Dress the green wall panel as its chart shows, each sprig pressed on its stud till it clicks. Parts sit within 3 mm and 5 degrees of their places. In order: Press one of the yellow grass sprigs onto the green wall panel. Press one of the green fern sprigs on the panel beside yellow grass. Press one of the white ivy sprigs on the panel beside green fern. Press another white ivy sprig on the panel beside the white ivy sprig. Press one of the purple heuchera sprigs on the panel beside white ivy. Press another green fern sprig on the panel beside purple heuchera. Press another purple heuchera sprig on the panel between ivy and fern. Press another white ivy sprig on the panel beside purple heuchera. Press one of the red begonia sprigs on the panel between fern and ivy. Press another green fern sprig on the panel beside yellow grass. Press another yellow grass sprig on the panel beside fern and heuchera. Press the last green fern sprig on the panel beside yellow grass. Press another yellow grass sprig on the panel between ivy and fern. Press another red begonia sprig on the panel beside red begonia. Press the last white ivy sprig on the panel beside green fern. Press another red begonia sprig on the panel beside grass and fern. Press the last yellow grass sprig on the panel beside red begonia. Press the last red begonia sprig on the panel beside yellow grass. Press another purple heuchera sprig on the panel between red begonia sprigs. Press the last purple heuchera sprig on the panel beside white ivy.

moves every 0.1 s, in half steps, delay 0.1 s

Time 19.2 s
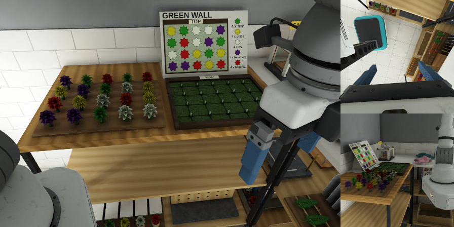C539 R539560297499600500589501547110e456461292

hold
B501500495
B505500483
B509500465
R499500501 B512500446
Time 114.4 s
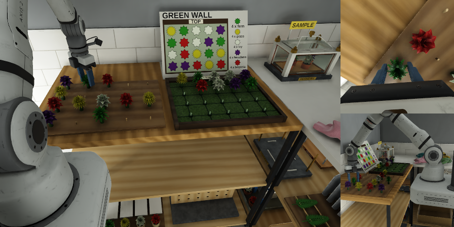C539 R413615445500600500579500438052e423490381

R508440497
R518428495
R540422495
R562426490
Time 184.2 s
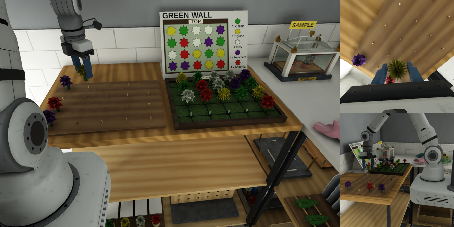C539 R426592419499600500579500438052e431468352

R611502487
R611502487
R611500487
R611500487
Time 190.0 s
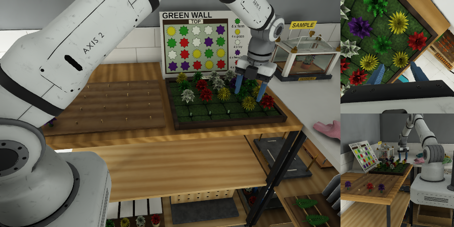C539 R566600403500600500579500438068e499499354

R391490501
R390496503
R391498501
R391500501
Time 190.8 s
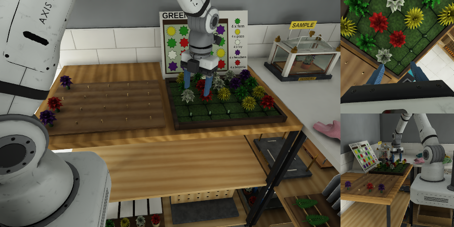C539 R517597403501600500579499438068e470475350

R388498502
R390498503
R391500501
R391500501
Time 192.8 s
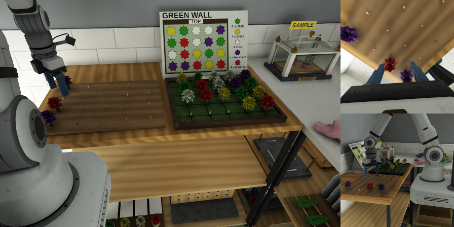C539 R402600402501600500579499438068e419468349

R475510501
hold
hold
hold
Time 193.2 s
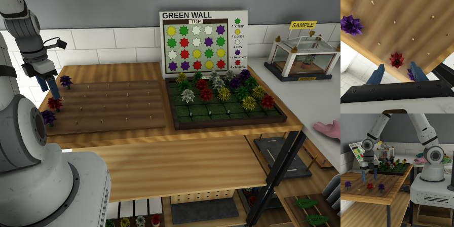C539 R397602402501600500579499438068e417469350

R500522500
R500544500
R500554500
R500550500500500500492
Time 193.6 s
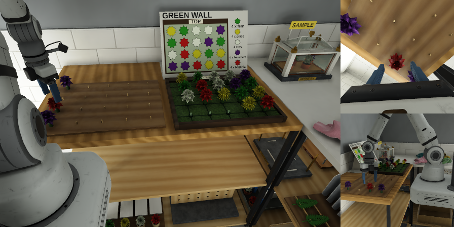C539 R397607402500600500579500438068e416471354

R500536500
R500522500
R500510500
hold
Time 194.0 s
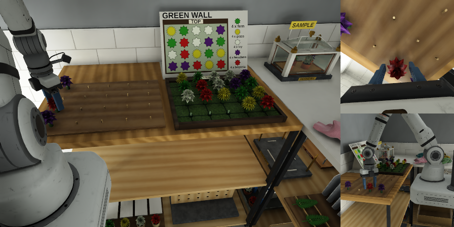C539 R397616402500600500579500438060e413475361

hold
R500500500500500500480
hold
hold
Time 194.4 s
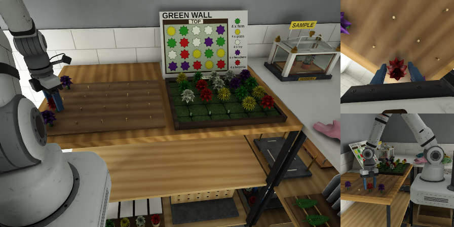C539 R397616402500600500579500438053e413476361

hold
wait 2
R501480498
R503458499
R510438498
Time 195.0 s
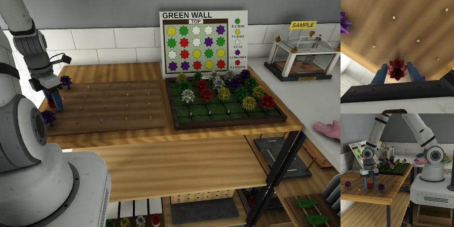C539 R397614402500600500579499438052e414475360

R521426499
R545422499500500500500
R569426500
R589448499
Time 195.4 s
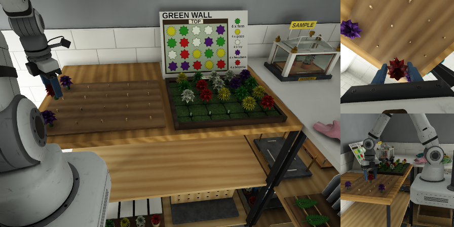C539 R402599402500600500579500438052e420467348

R603474498
R612492498
R614498497
R614500497
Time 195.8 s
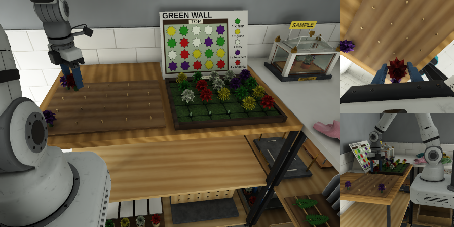C539 R423592402499600500579501438052e430463341

R613502496
R614502499
R614502499
R614502497
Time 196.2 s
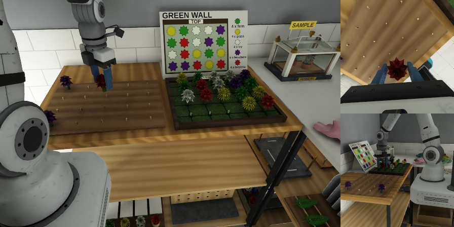C539 R448592402499600500579501438052e439464340

R614502497
R614502497499500497500
R614500497
R613500496
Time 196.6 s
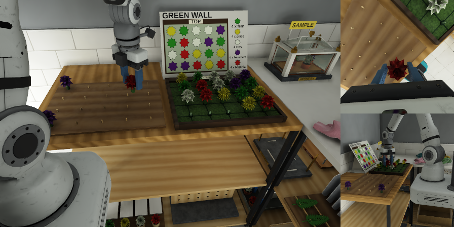C539 R472592401499600500579501438052e448465342

R614502497
R614504499
R614502499
R614502497
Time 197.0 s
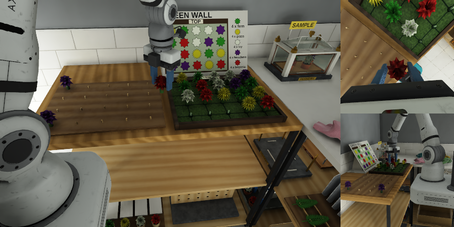C539 R496592401499600500579501438052e459469345

R613502496
R612502498
R614500499
R614502497
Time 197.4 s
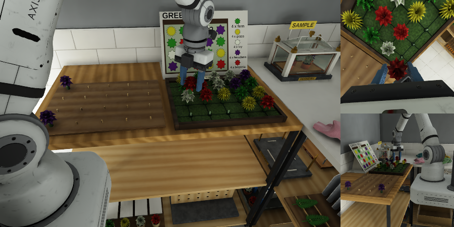C539 R524592401499600500579501438052e475477348

R610504497
R597512498
R583518498
R563522499
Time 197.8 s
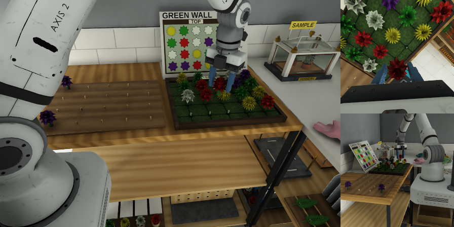C539 R546593400499600500579501438052e488486351

R543520498
R522512500
hold
hold
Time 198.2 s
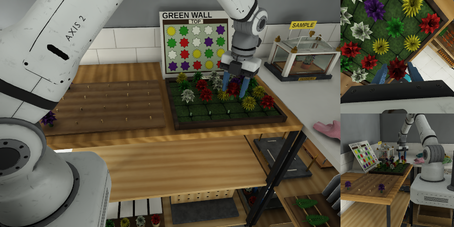C539 R554597400499600500579501438052e492490352

hold
R500500500
R500504500
R500526500
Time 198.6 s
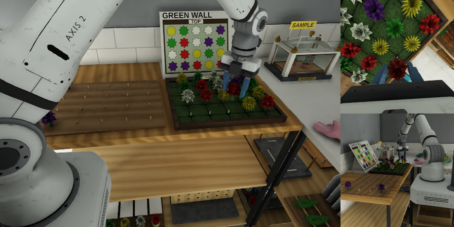C539 R554597400500600500579500438052e492490352

R500548500
R500554500
R500544500
R500530500
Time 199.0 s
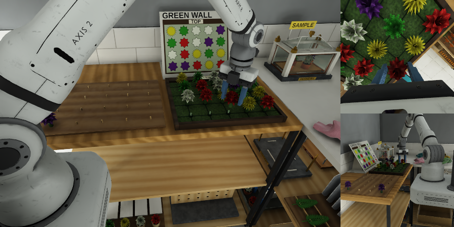C539 R554607400500600500579500438052e495494354

R500524500
R500530500
R501536498
R500526500
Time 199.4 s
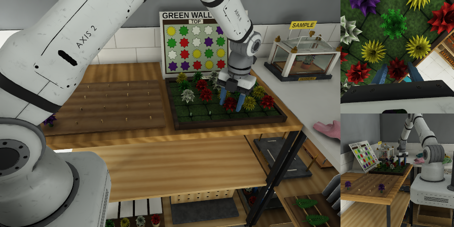C539 R554612400499600501579501438052e497497355

R501522498
R502510501
R502498501
R500494500
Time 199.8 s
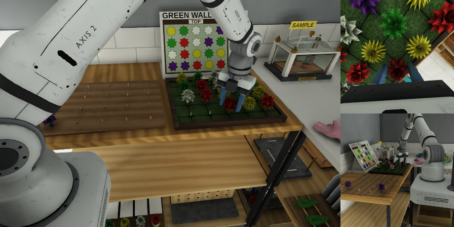C539 R554612400499600501579501438052e496497355

R502494501499500497500
hold
hold
R502494501499500497516
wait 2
